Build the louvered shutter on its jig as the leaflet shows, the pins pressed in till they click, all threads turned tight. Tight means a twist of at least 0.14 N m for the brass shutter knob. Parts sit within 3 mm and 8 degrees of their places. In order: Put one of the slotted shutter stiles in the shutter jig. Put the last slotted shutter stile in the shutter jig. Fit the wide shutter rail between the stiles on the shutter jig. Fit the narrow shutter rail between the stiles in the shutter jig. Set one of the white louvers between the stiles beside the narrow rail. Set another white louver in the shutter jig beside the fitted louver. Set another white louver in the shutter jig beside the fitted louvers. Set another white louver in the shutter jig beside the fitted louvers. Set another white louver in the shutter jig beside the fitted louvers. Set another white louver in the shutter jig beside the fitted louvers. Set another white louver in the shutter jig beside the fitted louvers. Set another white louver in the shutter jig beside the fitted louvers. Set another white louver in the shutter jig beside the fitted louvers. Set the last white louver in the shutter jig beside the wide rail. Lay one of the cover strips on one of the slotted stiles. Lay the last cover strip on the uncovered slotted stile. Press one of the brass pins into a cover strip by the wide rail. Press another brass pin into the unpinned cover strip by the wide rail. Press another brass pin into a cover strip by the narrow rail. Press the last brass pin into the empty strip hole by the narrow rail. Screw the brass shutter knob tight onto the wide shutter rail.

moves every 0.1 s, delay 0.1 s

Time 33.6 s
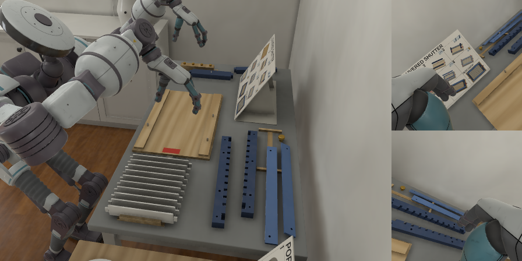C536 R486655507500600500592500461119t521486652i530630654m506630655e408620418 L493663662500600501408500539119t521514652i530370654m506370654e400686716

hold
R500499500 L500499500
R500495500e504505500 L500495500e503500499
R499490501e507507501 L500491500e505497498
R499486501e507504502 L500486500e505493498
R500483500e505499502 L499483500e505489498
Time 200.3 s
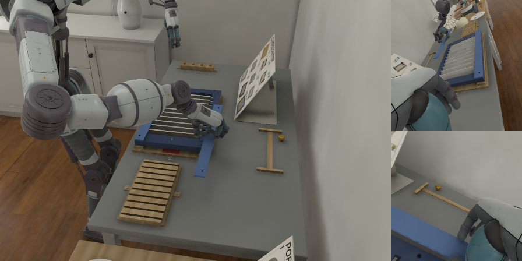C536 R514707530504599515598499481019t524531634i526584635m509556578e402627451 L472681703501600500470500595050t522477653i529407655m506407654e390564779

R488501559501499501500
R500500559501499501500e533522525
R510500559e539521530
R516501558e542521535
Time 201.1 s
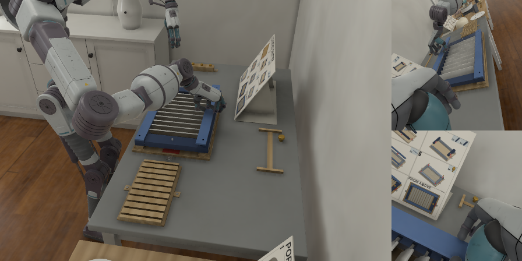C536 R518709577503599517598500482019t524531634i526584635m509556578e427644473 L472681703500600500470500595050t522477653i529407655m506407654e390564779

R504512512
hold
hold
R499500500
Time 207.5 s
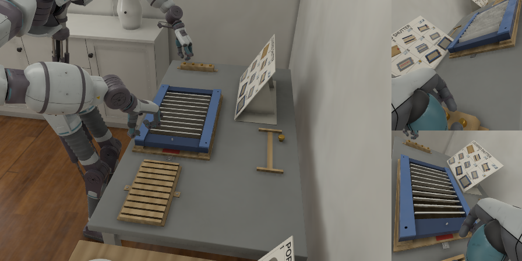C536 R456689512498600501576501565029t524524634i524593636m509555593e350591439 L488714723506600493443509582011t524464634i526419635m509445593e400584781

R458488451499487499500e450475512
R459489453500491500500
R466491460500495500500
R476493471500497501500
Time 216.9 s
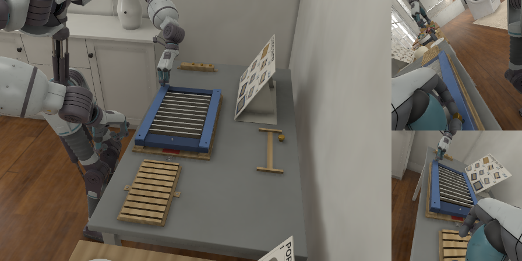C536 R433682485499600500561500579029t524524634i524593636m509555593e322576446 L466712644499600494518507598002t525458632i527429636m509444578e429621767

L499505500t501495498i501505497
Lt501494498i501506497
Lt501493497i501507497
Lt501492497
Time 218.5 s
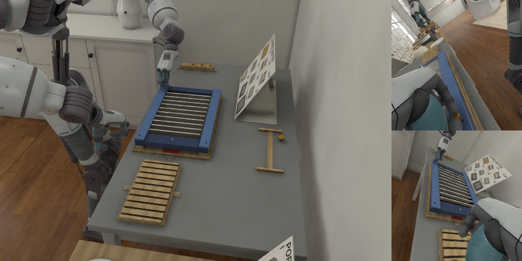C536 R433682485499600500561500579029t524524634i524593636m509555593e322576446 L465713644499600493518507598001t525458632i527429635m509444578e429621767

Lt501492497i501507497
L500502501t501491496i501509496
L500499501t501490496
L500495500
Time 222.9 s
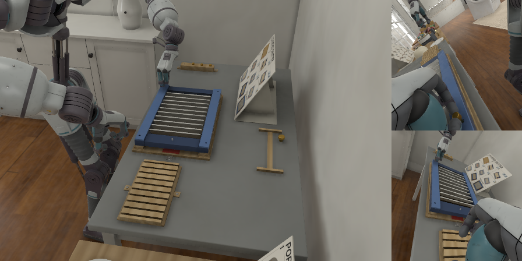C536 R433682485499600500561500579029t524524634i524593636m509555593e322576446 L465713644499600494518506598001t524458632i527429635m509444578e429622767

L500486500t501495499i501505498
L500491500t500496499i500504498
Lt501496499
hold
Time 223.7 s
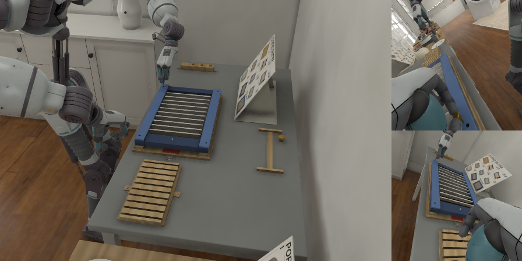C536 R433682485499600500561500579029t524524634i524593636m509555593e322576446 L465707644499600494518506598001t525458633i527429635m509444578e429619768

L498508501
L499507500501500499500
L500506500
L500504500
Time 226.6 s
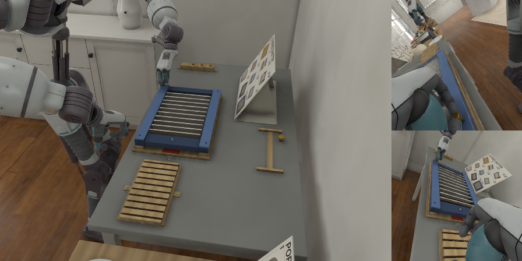C536 R433682485499600500561500579029t524524634i524593636m509555593e322576446 L465712644501600496518503598001t524458633i527429636m509444578e430621767

L500504500t501495498i501505497
Lt501494498i501506497
Lt501493497i501507497
Lt501492497i501508497
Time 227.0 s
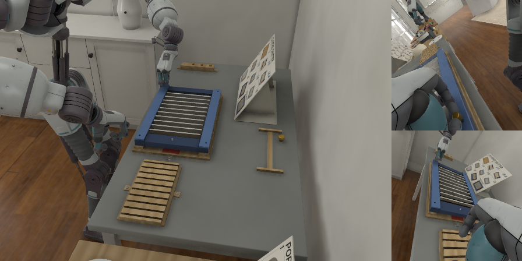C536 R433682485499600500561500579029t524524634i524593636m509555593e322576446 L465713644501600496518504598001t524458632i527430635m509444578e430621767

Lt502490497i502510496
L500498501t502490496i502510495
L500495501
L500496501
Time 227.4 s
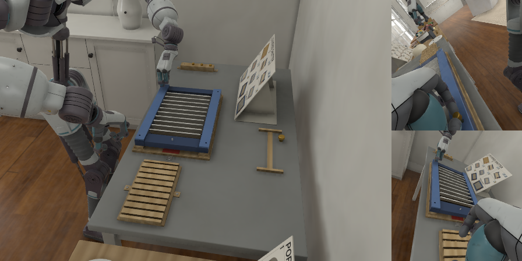C536 R433682485499600500561500579029t524524634i524593636m509555593e322576446 L465712644501600496518503598000t524457632i528430635m509444578e430621767

L500498501t502494498i501507497
L500501501t501497499i500504498
L500503501
L500505500
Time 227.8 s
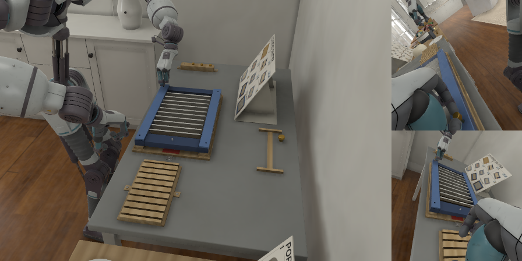C536 R433682485499600500561500579029t524524634i524593636m509555593e322576446 L465712645501600496518503598001t524458633i527429635m509444578e429621768

L500505500
hold
L500502500t501495498i501505498
L500502500t501494498i501506498
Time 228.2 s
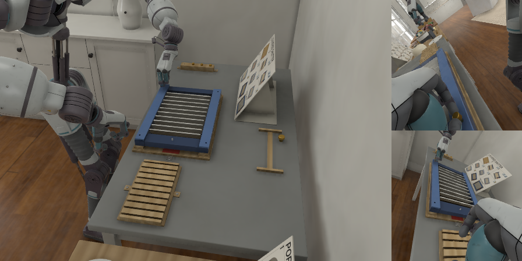C536 R433682485499600500561500579029t524524634i524593636m509555593e322576446 L465713645501600496518504598001t524458632i527429635m509444578e429621767

Lt501493498i501507497
Lt502491497i502509496
L500498501t502490496
L500495500i502510495
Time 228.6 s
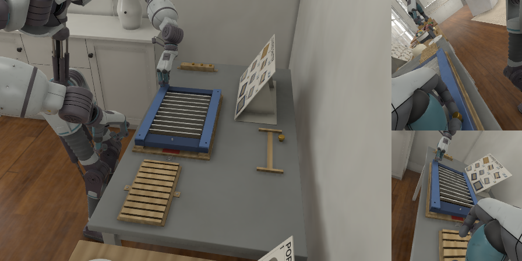C536 R433682485499600500561500579029t524524634i524593636m509555593e322576446 L465713644501600496518504598000t524457632i527430635m509444578e430621767

L501495498t501492497i501508496
L501497497t501496499i500505498
Lt501497499i500504498
L500500499
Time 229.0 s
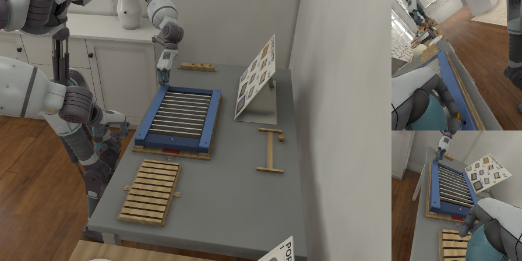C536 R433682485499600500561500579029t524524634i524593636m509555593e322576446 L466711644502600496518503598000t524458633i527430636m509444578e430621767

L500502499
L500503500
L500505500
L500505500
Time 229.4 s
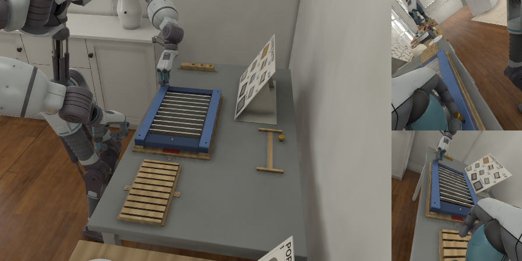C536 R433682485499600500561500579029t524524634i524593636m509555593e322576446 L466712644501600496518503598001t524458633i527430635m509444578e430621767

L500504500
L500503500t501495498i501505497
Lt501494498i501506497
Lt501493498i501507497
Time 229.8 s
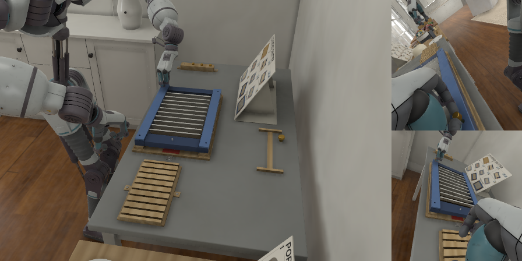C536 R433682485499600500561500579029t524524634i524593636m509555593e322576446 L466713644501600496518503598001t524458632i527430635m509444578e430622767

Lt502491497i502509496
L500498500t502490497i502510496
L499495501
L499495501t502492497i501508496
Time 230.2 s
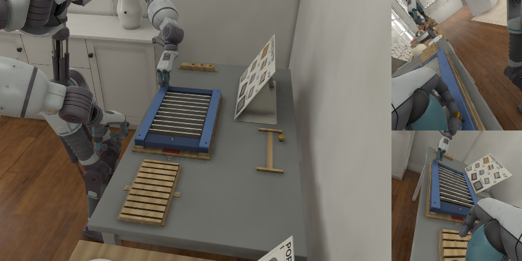C536 R433682485499600500561500579029t524524634i524593636m509555593e322576446 L466712644501600496518503598000t524457632i528430635m509444578e430622767

L498498502t501496498i500505497
L498501502t501497499i500504498
L498503501
L499505500
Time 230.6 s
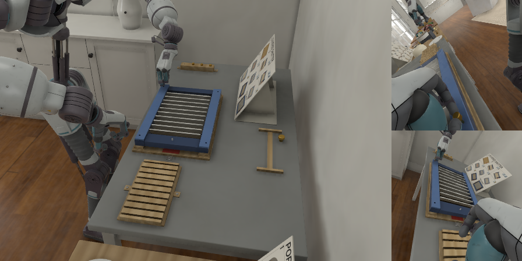C536 R433682485499600500561500579029t524524634i524593636m509555593e322576446 L465712644502600496518504598001t524458632i527430635m509444578e429621767

L500506500
hold
Lt501495499
Lt501494498i501506497
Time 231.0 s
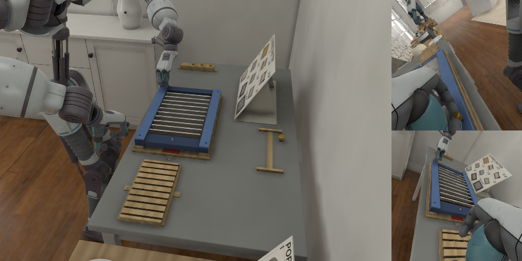C536 R433682485499600500561500579029t524524634i524593636m509555593e322576446 L465713644501600496518504598001t524458632i527430635m509444578e429622767

Lt501493498i501507497
Lt502492497i502508496
L500498500t502491496i502509495
L500495500t502490496i502510495
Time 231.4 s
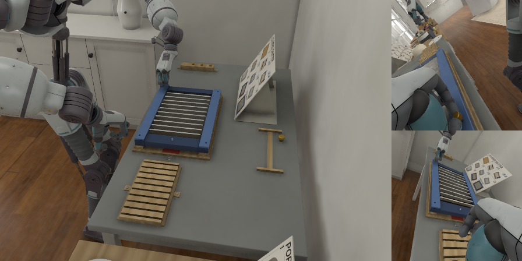C536 R433682485499600500561500579029t524524634i524593636m509555593e322576446 L465713644501600496518503598000t524457632i527430635m509444578e429622767

L501495498t501491497i501509496
L502497497t501495499i500506498
Lt501496499i500505498
L501500499
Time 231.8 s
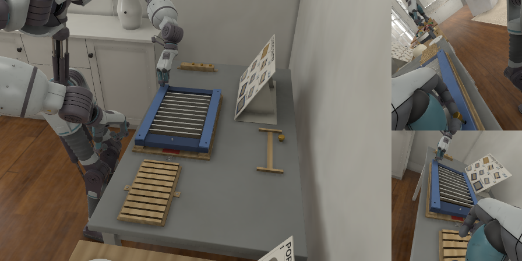C536 R433682485499600500561500579029t524524634i524593636m509555593e322576446 L465711644502600496518503598000t524458633i527430636m509444578e430621767

L501502500i501505497
L500503500
L500505500
L500506500
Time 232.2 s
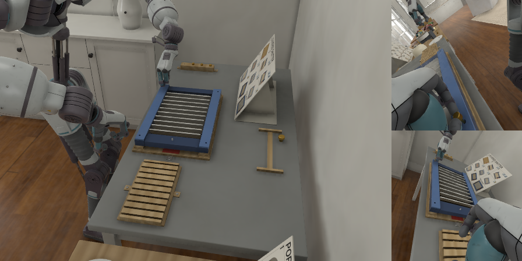C536 R433682485499600500561500579029t524524634i524593636m509555593e322576446 L466712644501600496518503598000t524458633i527430636m509444578e430622767

L500504500
Lt501494498i501506497
Lt501493498i501507497
Lt502492497i502508496
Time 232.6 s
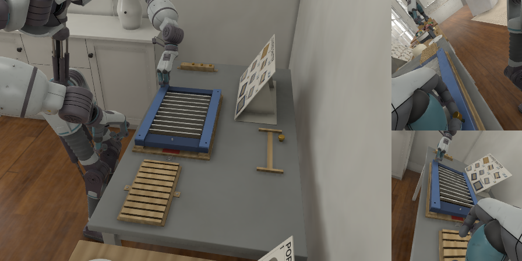C536 R433682485499600500561500579029t524524634i524593636m509555593e322576446 L466713643501600496518503598000t524457632i527430635m509444578e430622767

Lt502491496i502510495
L499498500t502490496i502511495
L500495500
L500495501t502492497i502509496
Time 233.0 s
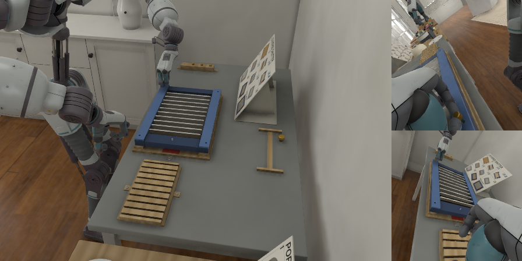C536 R433682485499600500561500579029t524524634i524593636m509555593e322576446 L465712643501600496518503598000t524457632i527430635m509444578e430622767

L500498503t501495498i501506497
L500501503t501496499i500505498
L501503501
L500505500
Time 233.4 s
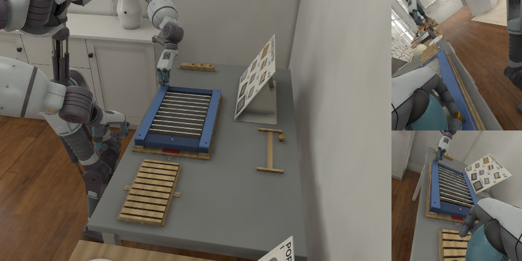C536 R433682485499600500561500579029t524524634i524593636m509555593e322576446 L466712644501600496518504598000t524458633i527430636m509444578e429621767

L500505500i501505497
L500504500
hold
Lt501493498i501506497
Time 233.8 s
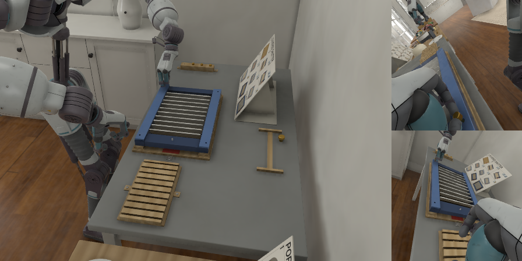C536 R433682485499600500561500579029t524524634i524593636m509555593e322576446 L466713644501600496518504598000t524458633i527430635m509444578e430622767

Li501507496
L500501500t502491497i502509496
L500498500t502490496i502510495
L500495500t502489496
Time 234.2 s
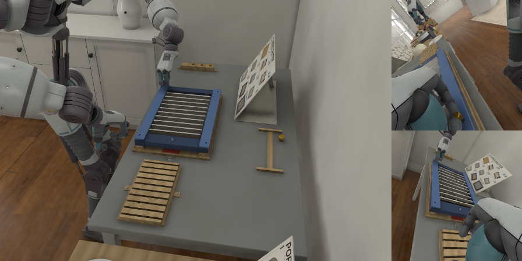C536 R433682485499600500561500579029t524524634i524593636m509555593e322576446 L466713644501600496518503598000t524457632i527430635m509444578e430622767

L500495498t502491497i502509496
L501497497t502495498i501505497
L501499497t501496499i500505498
Li500505497
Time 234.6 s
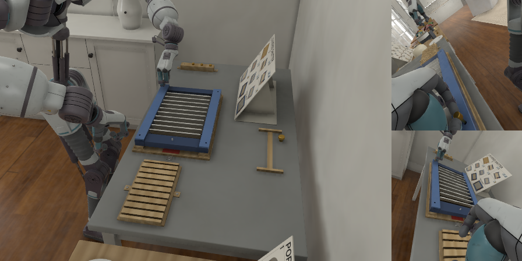C536 R433682485499600500561500579029t524524634i524593636m509555593e322576446 L466712644502600496518503598000t525457633i528430636m509444578e430622767

L500502500
L499503500
L499505500
L500505500
